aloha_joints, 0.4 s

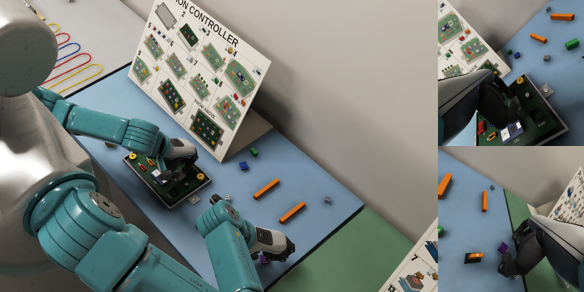R joints 38 57 -73 119 9 -86 106, 398 -304 821, 2 -2 -100, 80 -60 3, 22, tips 17 21 107, 17 73 108, 6 43 74. L joints 31 10 -65 103 -2 -93 68, 395 1 825, -8 -1 -100, -100 -6 8, 4, tips 17 -32 108, 18 -58 108, 7 -45 63. Torso joints 350. Base. Camera -57 -648 1917, 42 47 -78, 76 -65 1
[0.548, 0.171, -1.134, 1.799, -0.039, -1.621, 1.191, 0.04, 0.017, -0.032, 0.108, 0.018, -0.058, 0.108, 0.007, -0.045, 0.063, 0.659, 0.989, -1.275, 2.084, 0.166, -1.504, 1.848, 0.23, 0.017, 0.021, 0.107, 0.017, 0.073, 0.108, 0.006, 0.043, 0.074, 0.350, 0.000, 0.000, 0.000]

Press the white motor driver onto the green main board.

[0.543, 0.177, -1.135, 1.804, -0.041, -1.619, 1.193, 0.00, 0.017, -0.038, 0.103, 0.020, -0.048, 0.104, 0.007, -0.045, 0.063, 0.659, 0.989, -1.275, 2.084, 0.166, -1.504, 1.848, 0.23, 0.016, 0.021, 0.107, 0.017, 0.073, 0.108, 0.006, 0.043, 0.073, 0.350, 0.000, 0.000, 0.000]
